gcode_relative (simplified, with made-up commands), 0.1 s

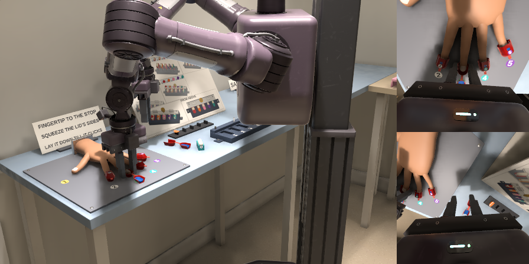R 423 -63 106, 0 0 -100, 4 -100 0, 30. L 427 145 18, 0 0 -100, -64 -77 0, 24. Base. Camera 93 1110 493, 13 -93 -34, -99 -13 -3

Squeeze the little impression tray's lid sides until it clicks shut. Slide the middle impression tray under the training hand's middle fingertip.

T2 G91 G1 X-1.3 Y0.8 Z1.0 A0.1 B0.1 C0.0 S39.4
